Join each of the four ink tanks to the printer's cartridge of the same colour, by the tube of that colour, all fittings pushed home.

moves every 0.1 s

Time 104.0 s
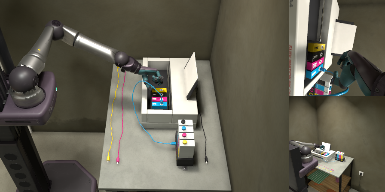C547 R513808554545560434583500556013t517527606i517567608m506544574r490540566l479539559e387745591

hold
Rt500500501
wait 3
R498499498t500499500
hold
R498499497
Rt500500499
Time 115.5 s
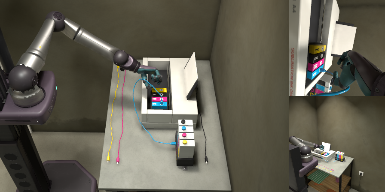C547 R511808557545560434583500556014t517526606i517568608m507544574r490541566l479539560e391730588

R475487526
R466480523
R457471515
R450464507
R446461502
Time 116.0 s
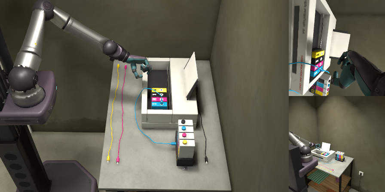C547 R496798567545560434582500557015t517526606i517568608m507544574r490541566l479539560e379712585

R446462498500501500500
R452470491501502501500
R460482481503504501500
R471500468505506502500
R480515458507508502500
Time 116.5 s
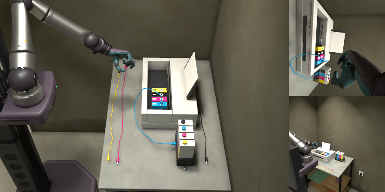C547 R475787562542563435584499554015t517526606i517568608m507544574r490541566l479539560e362698578

R488528449508510503500
R492535444509510503500
R494538442509511503500
R494538442510510503500e508579525
R494538442510511503500e517578518
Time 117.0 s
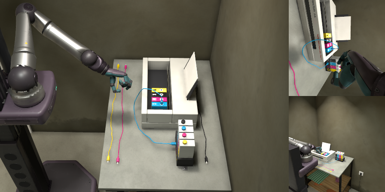C547 R471803538529574439592497540015t517526606i517568608m507544574r490541566l479539560e360724589

R495539441510510503500e526572513
R495539441510510503500
R495539441510510502500e542558500
R494539441510511502500e545555495
R494539442510511503500e551548490
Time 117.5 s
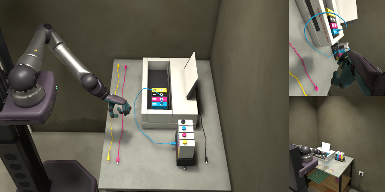C547 R468821512517583447597495524015t517526606i517568608m507544574r490541566l479539560e376754592

R494539441510510503500e558541485
R494539441510510503500e564533479
R493539441510510503500e576515472
R493538443509510503500e580504465
R494534448508509502500e575498461
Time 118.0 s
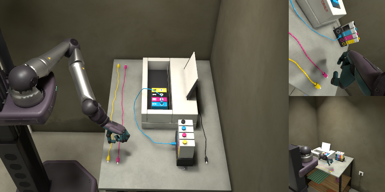C547 R465839486505591459600498507015t517526606i517568608m507544574r490541566l479539560e407766581

R495528456507508502500e559503462
R496519469505506501500e537506471
R497512481503503501500
R498506490502502500500
hold
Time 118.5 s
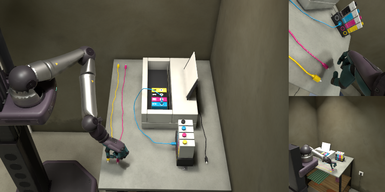C547 R464848473500594466600500499015t517526606i517568608m507544574r490541566l479539560e424768569

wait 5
R500500500
hold
hold
hold
Re503496499
